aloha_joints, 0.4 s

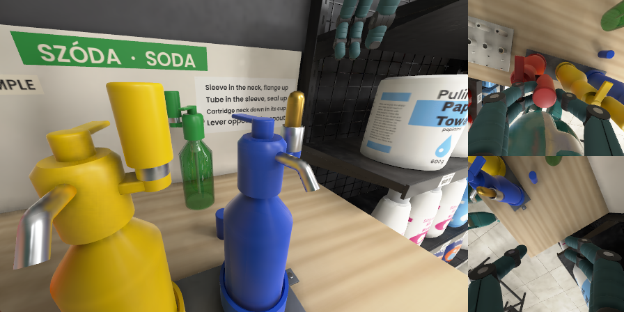R joints 108 62 -70 87 107 -102 62, 496 -194 366, 0 1 -100, 98 -18 0, 59, tips 0 -39 145, 12 38 147, -12 37 147. L joints 122 86 -90 140 -65 81 18, 287 208 296, -1 0 -100, 54 -84 0, 24, tips 0 20 144, 12 -21 146, -12 -21 145. Torso joints 472. Base. Camera 200 -1 301, 93 -1 -37, -1 -100 0
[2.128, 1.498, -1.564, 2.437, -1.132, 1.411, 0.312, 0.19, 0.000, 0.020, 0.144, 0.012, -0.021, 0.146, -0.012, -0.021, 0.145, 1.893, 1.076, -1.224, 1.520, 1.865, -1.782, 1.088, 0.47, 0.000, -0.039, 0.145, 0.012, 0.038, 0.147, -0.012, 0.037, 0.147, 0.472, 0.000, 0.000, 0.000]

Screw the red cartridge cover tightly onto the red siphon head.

[2.127, 1.498, -1.551, 2.445, -1.128, 1.415, 0.253, 0.08, 0.000, -0.002, 0.135, 0.012, -0.002, 0.139, -0.012, -0.003, 0.139, 1.895, 1.077, -1.223, 1.520, 1.866, -1.783, 1.089, 0.47, 0.000, -0.039, 0.145, 0.012, 0.037, 0.147, -0.012, 0.038, 0.147, 0.471, 0.000, 0.000, 0.000]
